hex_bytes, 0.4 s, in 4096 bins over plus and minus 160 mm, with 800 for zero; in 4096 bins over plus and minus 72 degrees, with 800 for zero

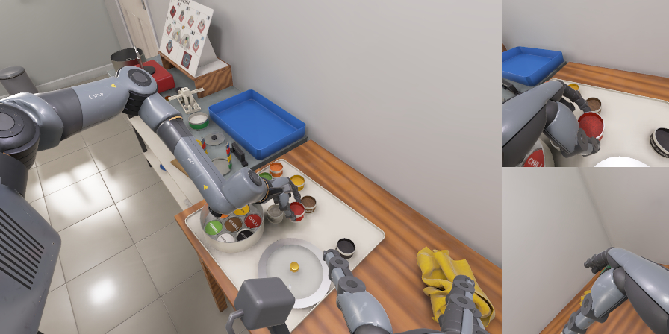R 127 283 122, 30 43 85, 94 1 -34, 96, tips 17 -13 122, 29 106 123, 6 107 125, -18 107 121. L 89 645 487, 48 86 -17, -21 -8 -97, 29, tips 16 -12 123, 26 -70 125, 6 -44 66, -13 -41 58. Base. Camera 1543, -4 70 71, 100 5 0

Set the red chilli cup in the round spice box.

8008008008008008000008008008008008008008008008008008008005128734BC882812722D9D8008008008008008008007F37E47FE7F37F4800800800
